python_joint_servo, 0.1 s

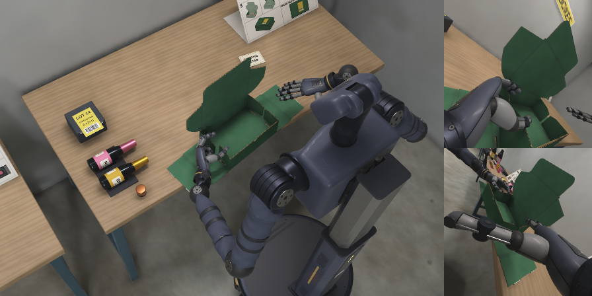R joints -16 41 10 124 76 -66 -42, 390 -245 878, 14 20 -97, 55 80 25, 96, tips 122 1 32, 27 145 96, 5 153 101, -18 145 97, -38 123 85. L joints -14 25 -8 100 124 -35 -24, 441 123 864, 13 -99 -10, -98 -11 -14, 57, tips 22 -13 124, 24 -85 125, 8 -86 125, -10 -41 65, -21 -39 59. Torso joints 714. Base. Camera -336 769 2502, 39 -34 -86, -60 -80 4
right.servo_j([-0.274, 0.713, 0.166, 2.163, 1.334, -1.147, -0.734])
right.gripper.move(0.096)
right.move_thumb(0.122, 0.001, 0.032)
right.move_index(0.027, 0.145, 0.096)
right.move_middle(0.005, 0.153, 0.101)
right.move_ring(-0.018, 0.145, 0.097)
right.move_little(-0.038, 0.123, 0.085)
left.servo_j([-0.246, 0.434, -0.147, 1.747, 2.157, -0.608, -0.423])
left.gripper.move(0.057)
left.move_thumb(0.022, -0.013, 0.124)
left.move_index(0.024, -0.085, 0.125)
left.move_middle(0.008, -0.086, 0.125)
left.move_ring(-0.010, -0.041, 0.065)
left.move_little(-0.021, -0.039, 0.059)
torso.move(0.714)
base.move(0.000, 0.000, 0.000)

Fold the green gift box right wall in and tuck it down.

right.servo_j([-0.050, 0.744, 0.065, 2.060, 1.389, -1.239, -0.726])
right.move_thumb(0.122, 0.000, 0.031)
right.move_index(0.027, 0.146, 0.095)
right.move_little(-0.039, 0.123, 0.085)
left.servo_j([-0.245, 0.428, -0.146, 1.733, 2.160, -0.617, -0.433])
left.gripper.move(0.062)
left.move_thumb(0.015, -0.009, 0.125)
left.move_index(0.024, -0.086, 0.125)
left.move_middle(0.006, -0.086, 0.125)
